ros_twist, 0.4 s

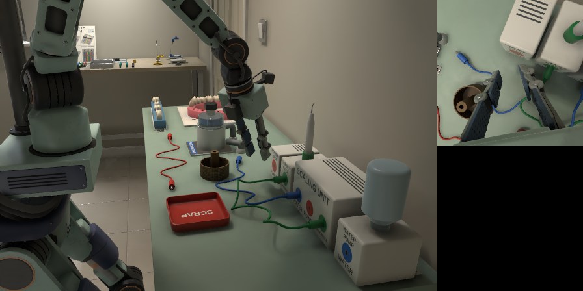R 496 -43 95, 31 23 -92, 60 -80 1, 36. Base. Camera 222 -914 450, 18 92 -35, 98 -20 0

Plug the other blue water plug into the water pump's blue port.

twist: {linear: {x: -0.012, y: 0.175, z: -0.030}, angular: {x: 0.06, y: -0.01, z: 0.73}}
gripper: {position: 0.036}
cmd_vel: {linear: {x: 0.000, y: 0.000}, angular: {z: 0.000}}
